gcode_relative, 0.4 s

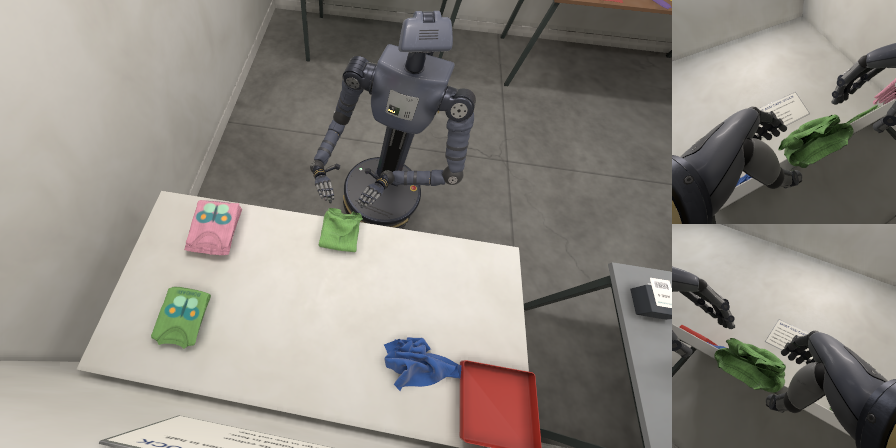R 496 -163 12, 73 60 -33, 26 19 95, 68, tips 15 5 125, 21 88 126, 4 88 126, -13 89 122, -27 89 109. L 459 -19 11, 92 -20 -33, -33 5 -94, 68, tips 15 -6 125, 21 -88 126, 4 -88 126, -13 -89 122, -28 -90 109. Base. Camera 1149 144 1298, -38 -16 -91, -40 92 1

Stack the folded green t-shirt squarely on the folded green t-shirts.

T1 G91 G1 X3.2 Y7.5 Z-4.2 A2.4 B-4.0 C-5.0 S85.5
T1 M100 (thumb) 0.0 -8.3 0.1
T1 M100 (index) 0.1 8.7 0.1
T1 M100 (middle) -0.1 8.5 0.1
T1 M100 (ring) -0.1 8.6 0.1
T1 M100 (little) -0.1 6.3 -2.1
T2 G91 G1 X7.2 Y-2.8 Z-4.0 A-0.8 B-4.6 C5.0 S86.5
T2 M100 (thumb) 0.0 9.4 0.1
T2 M100 (index) 0.1 -8.6 0.1
T2 M100 (middle) -0.1 -9.6 0.1
T2 M100 (ring) -0.1 -8.5 0.1
T2 M100 (little) 0.1 -7.2 -2.7
